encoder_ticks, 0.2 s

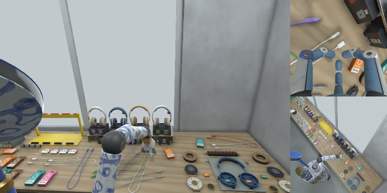R joints 27 20 7 101 0 33 53, 584 -189 54, 43 -11 -89, 23 -95 23, 20, tips 0 -18 132, 15 9 133, -16 9 132. Torso joints 326. Base. Camera -312 -239 784, 94 8 -33, 7 -100 -4
2352,2274,2128,3193,2053,2425,2648,20,0,-18,132,15,9,133,-16,9,132,326,0,0,2048

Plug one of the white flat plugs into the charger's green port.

2356,2325,2142,3177,2022,2391,2695,20,0,-18,133,15,8,132,-15,9,132,326,0,0,2048
